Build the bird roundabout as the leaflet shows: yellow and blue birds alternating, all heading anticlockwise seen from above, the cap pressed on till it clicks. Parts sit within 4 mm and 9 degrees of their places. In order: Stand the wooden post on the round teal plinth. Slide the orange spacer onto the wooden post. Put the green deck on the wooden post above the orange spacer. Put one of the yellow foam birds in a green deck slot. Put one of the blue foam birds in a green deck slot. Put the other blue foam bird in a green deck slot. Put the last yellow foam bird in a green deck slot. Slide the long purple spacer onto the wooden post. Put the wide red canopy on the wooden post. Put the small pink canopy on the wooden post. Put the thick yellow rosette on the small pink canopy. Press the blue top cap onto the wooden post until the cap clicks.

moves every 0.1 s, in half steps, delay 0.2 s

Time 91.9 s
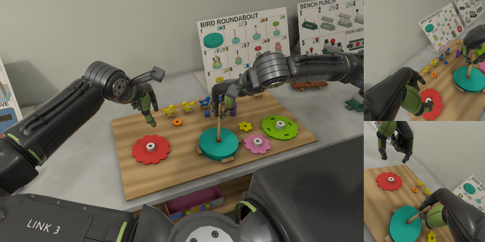C543 R524620388492600501438494578002t516538624i523555625m506554625r490542558l478541553e618586386 L475613380526596499498500400031t515485624i515422625m506456575r490460566l479461560e426573289

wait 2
R504502501499500502500
R507508504497500505500
R507510504497500505500
R507508504497502503500
hold
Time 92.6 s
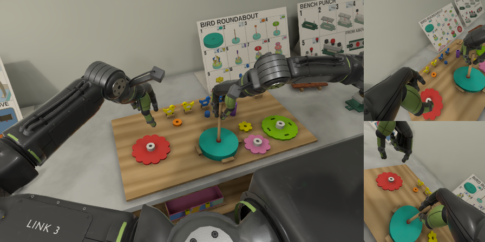C543 R524621388490600500438494578002t516538624i523555625m506554625r490542558l478541553e619587386 L475613380527596499498500400031t515485624i515422625m506456575r490460566l479461560e426573289

R504500499499500502500
hold
hold
Rt500504499i500497499m500498500r500501500
Rt500501500i500499500m500499500r500501500
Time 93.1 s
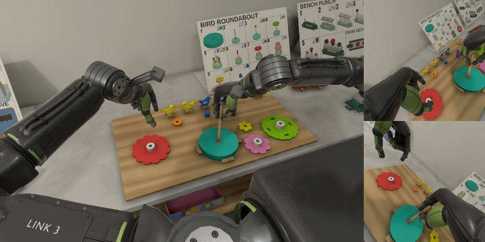C543 R525622389488599498438494578002t516538624i523555625m506554625r490542558l478541553e621588386 L475613380527596499498500400031t515485624i515422625m506456575r490460566l479461560e426573289

Rt500499500i500501500m500501500r500499500
Rt500497500i500503500m500503500r500499500
R502498499t500495500i500505500m500505500
Rt500487500i500515500m500514500r500500503l500499502
Rt500490500i500512500m500512500r500500504l501498503
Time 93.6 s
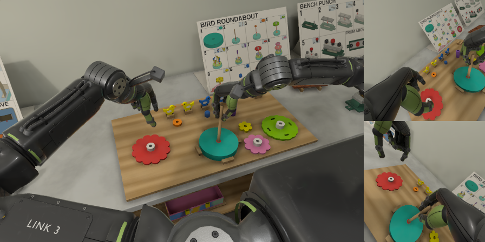C543 R525622389488599498438494579005t516536624i524556626m507556625r490541558l478541553e621588386 L475613380526596499498500400031t515485624i515422625m506456575r490460566l479461560e426573289

Rr500499503l501497503
Rm500502500r500500502l501498503
Rr500500502l500500502
R502494499r500500502l500500501 L502498501501498502500
R502476499r500500502l500500501 L505504505502490499500
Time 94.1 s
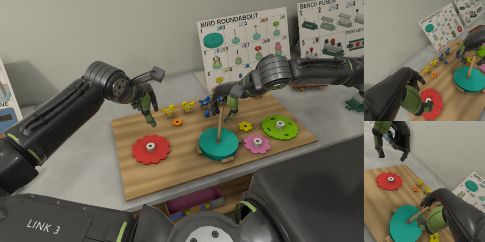C543 R525622389488599498438494579030t515525624i524569625m507569625r490540562l479538556e621588386 L475613380527596499498500400031t515485624i515422625m506456575r490460566l479461560e426573289

R504458499r500500502l500500501 L509512510503482497500
R503446497r500500502 L511520518503474497500
R504442499l500501501e495462504 L512524522503466497500
R516446504498498501500 L513524523503464495500e508502529
R532450512497496503500l500501501 L513522523505464495500
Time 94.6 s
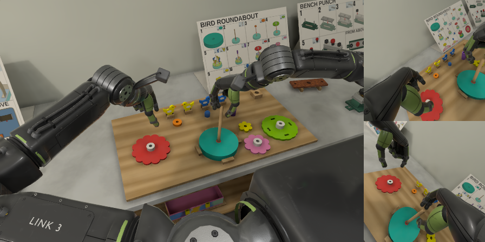C543 R525615389488599498438494579030t515524624i524570625m507569625r490541565l479538558e621584386 L476615383528596504510502401031t515485624i515422625m506456575r490460566l479461560e426574291

R558456521491496507500 L515520525505464496500
R576462527488494510500 L515524525505464496500
R572472526490494509500 L515524525505462495500
R553480518493496506500 L515524523505462495500
R527488509497498503500 L511524524505464496500
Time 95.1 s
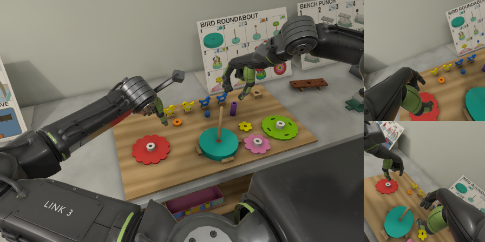C543 R536602393485598492436496577030t515524624i524570625m507569625r490541566l478539559e633580383 L479622390528594517543504410031t515485624i515422625m506456575r490460566l479461560e429576299

R507494502498498501500 L511524524505464496500
R499498498 L511524524505464495500
L513524523505464495500e529514550
L515524523505464495500
L515524523503462497500
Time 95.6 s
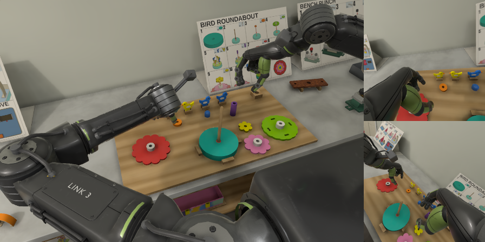C543 R543600395482598488434497575030t515524624i524570625m507569625r490541566l478539560e640580380 L482629398525592530571504430031t515485624i515422625m506456575r490460566l479461560e434581311

L513524523503462497500
L513524523505464495500
L513524523505464495500
L512522522503466497500
L511518518503472497500e539516535
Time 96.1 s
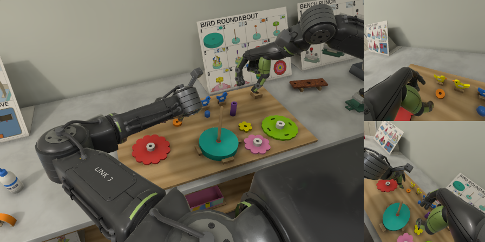C543 R543600395482598488434497575030t515524624i524570625m507569625r490541566l478539560e641580380 L486637405517590541591502458031t515485624i515422625m506456575r490460566l479461560e444587325

L508514512503480497500e527508524
L504506505502490499500
L502500499500496500500
hold
L499498498
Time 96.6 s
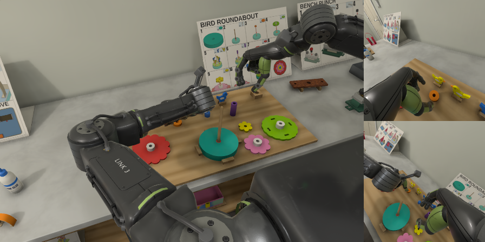C543 R543600395482598488434497575030t515524624i524570625m507569625r490541566l478539560e641580380 L488641410509588546598500480031t515485624i515422625m506456575r490460566l479461560e452591333

hold
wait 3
R497498497
hold
hold
hold
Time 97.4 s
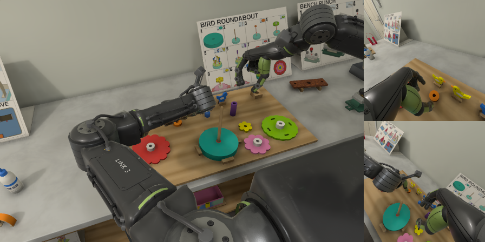C543 R542600395482598488434497575030t515524624i524570625m507569625r490541566l478539560e640580380 L488641410509588546598500480031t515485624i515422625m506456575r490460566l479461560e453591333

Rt500499501i500502501m500499500
Rt499491502i498511502m499491494
Rt499479502i496523502m498478477
Rt500473499i494529498m499478462
Rt501474497i497523496m499487464
Rm501496475
Rt500492498i496506498
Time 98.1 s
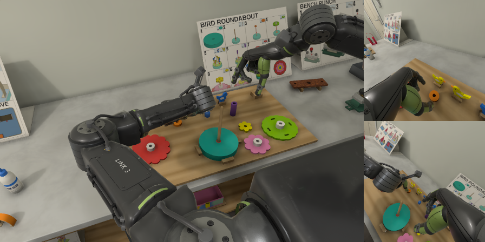C543 R542600395482598488434497575051t515504626i520594628m505548600r490541566l478539560e640580380 L488641410509588546598500480031t515485624i515422625m506456575r490460566l479461560e453591333

Rm501500494
hold
Rm500500499 L502508501
L505524509
L506538513
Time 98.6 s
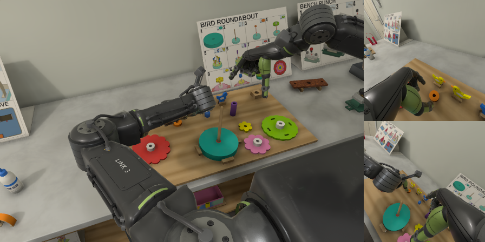C543 R542600395482598488434497575072t515488623i515605624m506544574r490541566l478539560e640580380 L488641410509588546598500480031t515485624i515422625m506456575r490460566l479461560e453591333

L505540517
L502534516
L503524512
L502514506
hold
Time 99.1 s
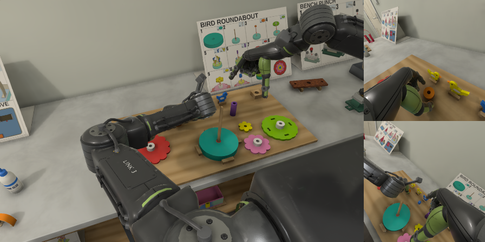C543 R542600395482598488434497575072t515488623i515606624m506544574r490541566l478539560e640580380 L489651414509588546598500480031t515485624i515422625m506456575r490460566l479461560e457596335

hold
hold
hold
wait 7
Rt500515502i500485502 Lt500495500i500505500
Rt500517502i500483502
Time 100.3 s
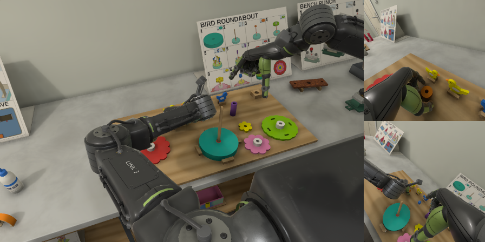C543 R542600395482598488434497575072t515488623i515606624m506544574r490541566l478539560e640580380 L489653415509588546598500480031t515485624i515422625m506456575r490460566l479461560e458597335

Rt500514500i500486500 Lt500495500i500505500
Rt500510500i500490500 Lt500496500i500504500
Rt500511500i500489500 Lt500496500i500504500
Rt500504500i500497500 Lt500496500i500504500
Rt500507500i500495500m500500498r500500498l501500498 Lt500496500i500504500
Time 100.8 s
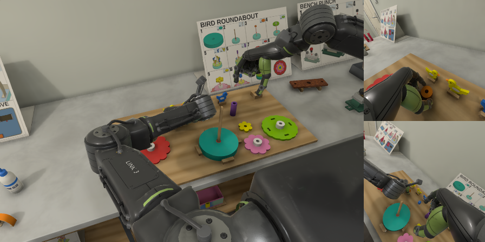C543 R542600395482598488434497575041t515508625i515584625m506544574r490541566l478539560e640580380 L489653415509588546598500480021t515479624i516428625m506456575r490460566l479461560e458597335

Rt500502500i500496500m500499500r500500501l501500500 Lt500496500i500505500
Rt500503500m500500501 Lt500498499i500503499m500500499r500499499
Rt500500499m500500501r500500501l500500501 Lt500494498i500506498m500500497r500500497l500500498
Rt500505499i500494499m500500499r500500499l500500499 Lt500493498l501500497
Rt500501500i500498500m501500500r499500500l500499500 Li500506499m500500497r500500497
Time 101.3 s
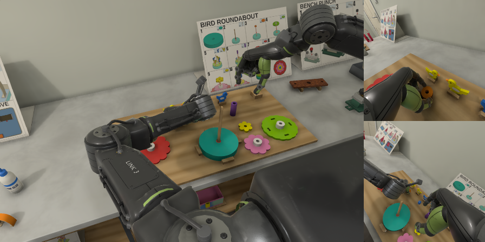C543 R542600395482598488434497575030t515515625i515577626m506543574r490540566l479539559e640580380 L489653415509588546598500480017t515476624i516431625m506456574r490460566l479461559e458597335

R509506502t500501500i500501500m500500501l500500501 L499488498m500500497r500500497l501499497
R527524509497498503500m500500501r500500501l500500501 L499470498t501494499i501506499m500500497r500500497e494480502
R548542516493496506500 L503458497502506499500m500500497r500500497l500500498
R567558523490494509500 L510458493500518500500m500500497l500500498
R576566528490494509500 L515462487500528500500
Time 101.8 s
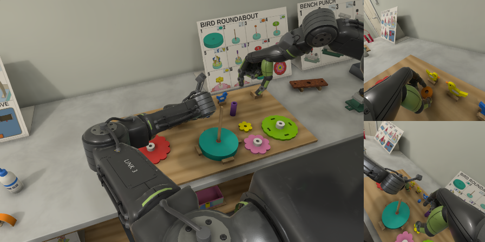C543 R546604397481597486433497575027t515517624i515576625m506543575r490540566l479539560e643582379 L489649415509588546598500480015t515474624i515433625m506456569r491460561l479460555e457595335

R579570530490494509500 L519464484500534500500m500500497r499499498l500499499
R576568528490492509500e560514446 L519466484500536500500
R576568528490492507500e547508454 L519466484500536500500
R577570530490494507500 L519466484499536498500
R577570530488494508500 L521466486499536498500m500499500r500498499l500499499e475478478
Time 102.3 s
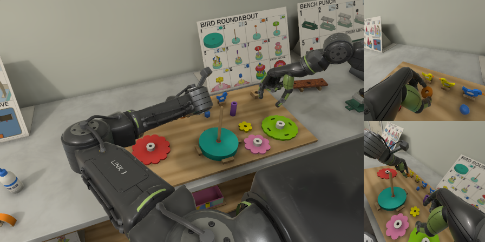C543 R567622405474593475429499570028t515517624i515576625m506543575r490540566l479539560e662589365 L494639412522588542588501453014t515474624i516433625m506456565r490459558l479459553e450590331

R570562526490494507500 L521464486500536500500e478476479
R553548520493496506500 L520468484500538500500e477476477
R535532513497496505500 L519466486502538499500
L519464486502536499500
L519464484499536498500
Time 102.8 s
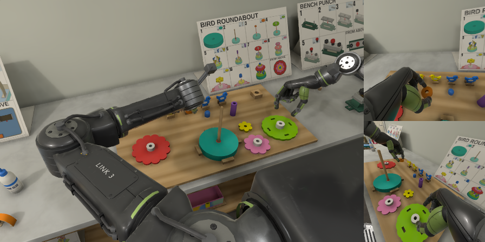C543 R584639412469588465425500566028t515517624i515576625m506543575r490540566l479539560e669592357 L501631408535588532567501426014t515474624i516433625m506455564r490458557l478458552e444584325

L520466484499536498500
R499498498 L521466486500536500500
L521468486500536500500
Re498502501 L521466486500536500500e495474491
L521466486500538500500
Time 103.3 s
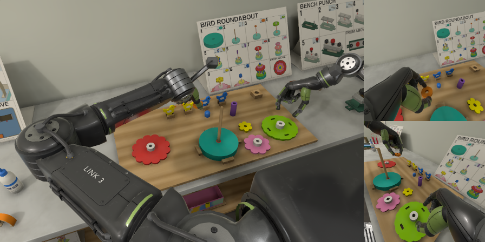C543 R585640412469588465425500566028t515517624i515576625m506543575r490540566l479539560e669593357 L507621404543588518538501408014t515473624i516433625m506455564r490458557l478458552e440579320

L521464486500538500500
L521466486500536500500
L521464486500536500500
L523466487500538500500
L522468488500534500500
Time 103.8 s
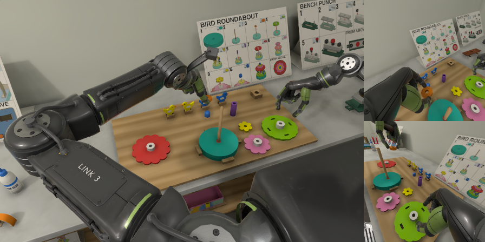C543 R586640412469588465425500566028t515517624i515576625m506543575r490540566l479539560e669593357 L514613400547588503504501400014t515473624i516433625m506455564r490458557l478458552e439573319

L516474489499526498500
L510482491499516498500
L504492493500508500500
hold
hold
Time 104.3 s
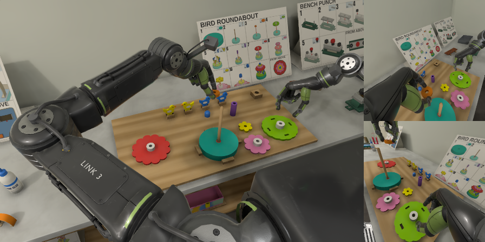C543 R586640412469588465425500566028t515517624i515576625m506543575r490540566l479539560e669593357 L518606398546588491481501402014t515473624i516433625m506455564r490458557l478458552e440573321

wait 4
L508502477
L519504457
L522504452501500502500e492488488
L519504457
L511506474
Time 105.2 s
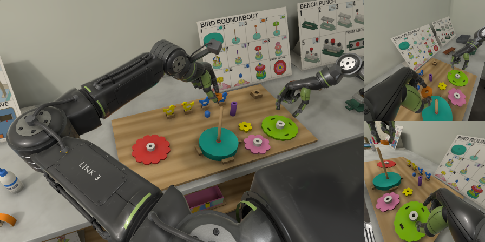C543 R586640412469588465425500566028t515517624i515576625m506543575r490540566l479539560e669593357 L520607393546588491480500402014t515473624i516433625m506455564r490458557l478458552e439573320

L504508491
L499508498
L498508499
L497510497
L499510496
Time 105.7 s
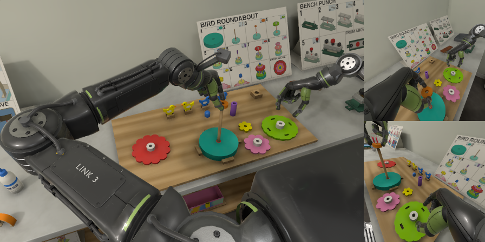C543 R586640412469588465425500566028t515517624i515576625m506543575r490540566l479539560e669593357 L523609388545589491480500402014t515473624i516433625m506455564r490458557l478458552e439572318

hold
hold
hold
hold
hold
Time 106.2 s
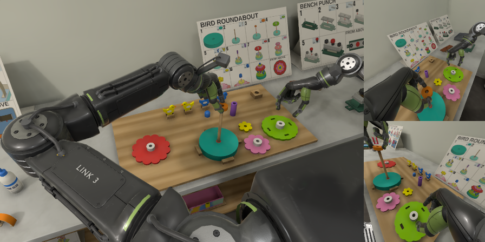C543 R586640412469588465425500566028t515517624i515576625m506543575r490540566l479539560e669593357 L523611388545589491480500402015t515474624i516433625m506455564r490458557l478458552e438573318

hold
hold
L497498497
hold
hold
hold
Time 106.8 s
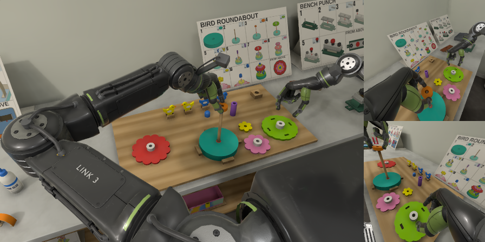C543 R586640412469588465425500566028t515517624i515576625m506543575r490540566l479539560e669593357 L523611388545589491480500402016t515475624i515432625m506455564r490458557l478458552e438573318

R493514490 L499524498
R486532481499500498500 L499550498
R483540478 L499568498
R484536481 L499572498502500499500e500532500
R487530485 L499574496
R490520488 L499574496
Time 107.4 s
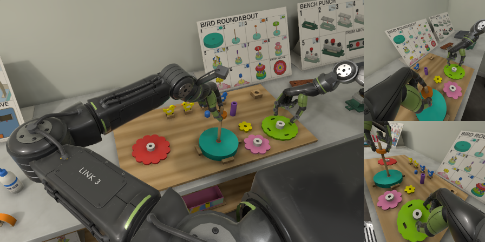C543 R583646409470588465425500566028t515517624i515576625m506543575r490540566l479539560e669595356 L523621388545589491480500402017t515475624i515432625m506455564r490458557l478458552e438578318

R496510493 L499574498
R499500496 L499570498
L499554496
L499536498
L501516498
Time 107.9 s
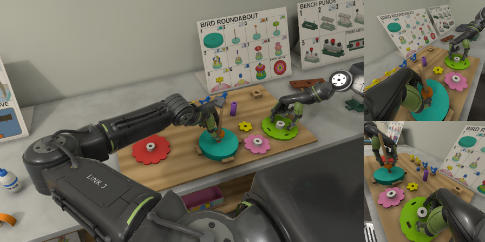C543 R582651407470588465425500566028t515517624i515576625m506543575r490540566l479539560e668597356 L523641388545589491480501402017t515475624i515432625m506455564r490458557l478458552e439588318

L499504498501500502500
Le501492504
hold
hold
L499498496
